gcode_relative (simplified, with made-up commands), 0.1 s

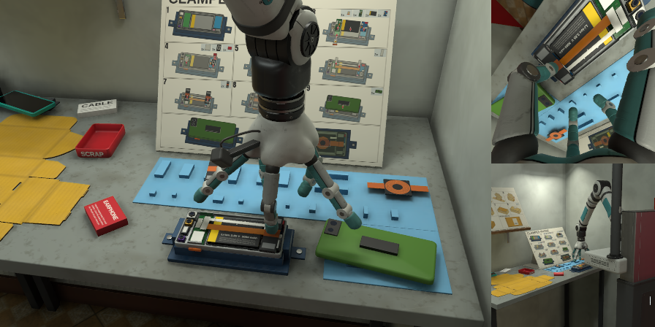R 570 -93 54, -2 0 -100, 99 14 -2, 80, tips 0 -51 150, 113 -37 129, 27 37 147, -27 37 147, -111 -36 131. Base. Camera 81 -281 485, 74 37 -57, 42 -91 -4

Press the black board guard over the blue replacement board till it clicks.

G91 G1 X0.2 Y0.2 Z1.4 A0.0 B0.0 C0.0 S78.0
M100 (thumb) 0.0 5.2 -1.6
